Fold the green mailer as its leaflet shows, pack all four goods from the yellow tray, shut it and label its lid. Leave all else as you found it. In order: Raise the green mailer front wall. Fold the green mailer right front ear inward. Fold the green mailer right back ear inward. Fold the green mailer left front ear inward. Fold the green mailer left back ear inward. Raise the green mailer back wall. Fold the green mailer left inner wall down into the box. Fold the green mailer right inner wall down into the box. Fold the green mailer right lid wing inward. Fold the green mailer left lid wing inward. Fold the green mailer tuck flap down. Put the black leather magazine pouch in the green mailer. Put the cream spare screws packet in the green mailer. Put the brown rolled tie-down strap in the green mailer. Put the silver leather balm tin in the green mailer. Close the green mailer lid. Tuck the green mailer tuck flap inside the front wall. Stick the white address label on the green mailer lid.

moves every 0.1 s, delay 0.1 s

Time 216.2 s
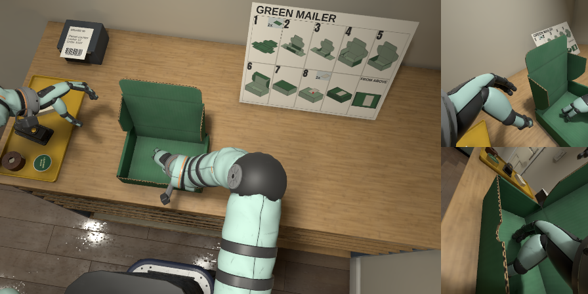C569 R466732322499600501432499573058t512502604i518573605m503574605e518628285 L423673344541591494466509406060t513497605i517424605m503425605e337646283

L503463503509498512500
L502477502506499507500
L502488501502499504500
hold
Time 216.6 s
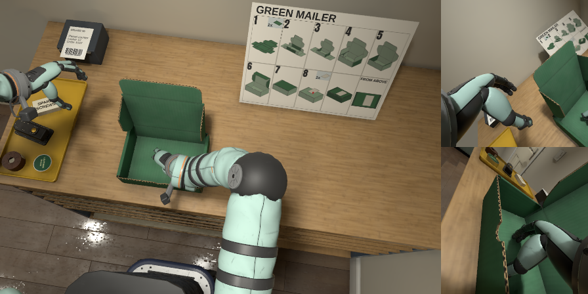C569 R466732322499600501432499573058t512502604i518573605m503574605e518628285 L423662345530595504467514407060t512497605i517424605m503425605e340639286

L501499501500500500500
hold
hold
L516498504502499503500t500498500i500502500m500502500
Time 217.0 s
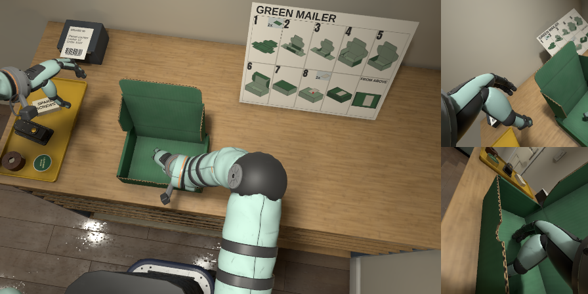C569 R466732322499600501432499573058t512502604i518573605m503574605e518628285 L423662345529596504467514407060t512497605i517424605m503425605e340639286

L533496508503499506500t500495500i500505500m500505500
L545495511503498507500
L550494512504497508500t500495500m500501500
L552493512505497509500t501484499i500510500m500505499
